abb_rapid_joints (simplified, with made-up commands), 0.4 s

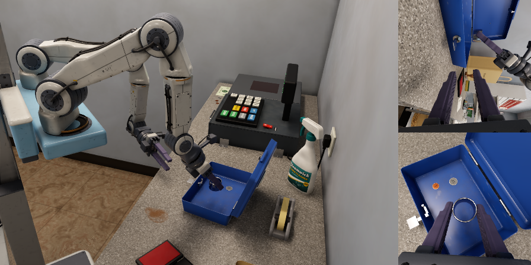R joints 41 52 126 139 34 2, 666 -400 1002, 58 -2 -82, -2 -100 0, 42. L joints -27 83 103 120 83 92, 592 -204 985, 5 -98 -17, 14 -16 98, 30. Torso joints 917. Camera 124 -1077 1677, 49 72 -49, 84 -55 4
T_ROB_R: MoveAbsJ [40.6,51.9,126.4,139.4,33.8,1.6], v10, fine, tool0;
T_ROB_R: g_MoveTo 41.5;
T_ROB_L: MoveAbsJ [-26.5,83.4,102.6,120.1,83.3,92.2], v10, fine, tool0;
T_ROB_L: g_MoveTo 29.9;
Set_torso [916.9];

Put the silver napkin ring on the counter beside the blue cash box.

T_ROB_R: MoveAbsJ [51.1,46.7,139.9,149.2,40.8,-6.1], v300, fine, tool0;
T_ROB_R: g_MoveTo 31.6;
